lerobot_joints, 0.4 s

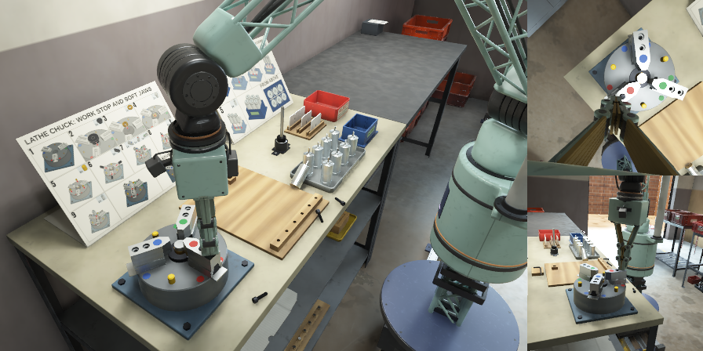R joints -60 42 84 0 54 16, 474 756 156, 0 0 -100, 69 -72 0, 0. Torso joints 77. Base. Camera 94 1133 701, 45 -67 -58, -83 -56 1
{"j1.pos": -59.6, "j2.pos": 42.3, "j3.pos": 83.9, "j4.pos": -0.2, "j5.pos": 53.8, "j6.pos": 16.0, "grip.pos": 0, "t1.pos": 76.9, "forward.pos": 0.0, "left.pos": 0.0, "turn_left.pos": 0.0}

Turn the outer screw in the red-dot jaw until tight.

{"j1.pos": -59.7, "j2.pos": 41.9, "j3.pos": 84.3, "j4.pos": -0.3, "j5.pos": 53.8, "j6.pos": 16.9, "grip.pos": 7, "t1.pos": 76.8, "forward.pos": 0.0, "left.pos": -0.1, "turn_left.pos": 0.0}
